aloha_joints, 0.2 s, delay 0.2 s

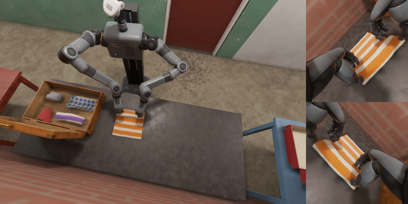R joints 109 41 -126 119 42 -45 119, 520 4 854, -5 0 -100, 99 16 -5, 39, tips 17 19 124, 26 74 125, 6 75 125, -15 74 121. L joints 32 65 -51 124 39 -63 50, 533 160 854, -6 1 -100, -95 30 6, 38, tips 17 -20 123, 26 -74 125, 6 -74 125, -15 -74 121. Torso joints 619. Base. Camera 928 272 1999, -39 -1 -92, -8 100 3
[0.558, 1.128, -0.883, 2.167, 0.683, -1.094, 0.870, 0.40, 0.017, -0.020, 0.123, 0.026, -0.074, 0.125, 0.006, -0.074, 0.125, -0.015, -0.074, 0.121, 1.896, 0.711, -2.207, 2.073, 0.735, -0.786, 2.069, 0.40, 0.017, 0.019, 0.124, 0.026, 0.074, 0.125, 0.006, 0.075, 0.125, -0.015, 0.074, 0.121, 0.619, 0.000, 0.000, 0.000]

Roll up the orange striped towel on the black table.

[0.420, 1.170, -0.873, 2.252, 0.434, -1.002, 0.967, 0.40, 0.017, -0.020, 0.123, 0.026, -0.074, 0.125, 0.006, -0.075, 0.125, -0.015, -0.074, 0.121, 1.849, 0.709, -2.219, 2.146, 0.496, -0.956, 2.230, 0.40, 0.017, 0.019, 0.124, 0.026, 0.075, 0.125, 0.006, 0.075, 0.125, -0.015, 0.074, 0.121, 0.618, 0.000, 0.000, 0.000]
